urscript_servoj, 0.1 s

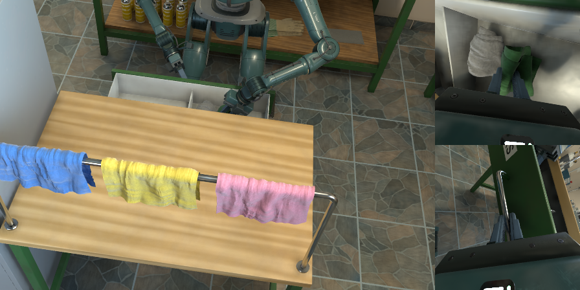R joints -38 36 -20 122 -142 11 -95, 283 -131 696, 68 57 -46, 56 0 83, 12. L joints 54 34 -82 92 77 -55 52, 429 41 699, -1 -48 -88, 0 88 -48, 22. Torso joints 334. Base. Camera 1755 58 2210, -61 -2 -79, -11 99 7
servoj([-0.6629, 0.6351, -0.3504, 2.1279, -2.4856, 0.1987, -1.6520]) # right
rq_move(228) # right
servoj([0.9338, 0.5890, -1.4370, 1.6092, 1.3449, -0.9521, 0.9113]) # left
rq_move(203) # left
set_torso([0.334])
set_base([0.000, 0.000, 0.0000])

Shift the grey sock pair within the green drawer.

rq_move(254) # right
servoj([0.9390, 0.5890, -1.4393, 1.6132, 1.3395, -0.9605, 0.9206]) # left
rq_move(194) # left
set_base([0.000, 0.000, -0.0002])
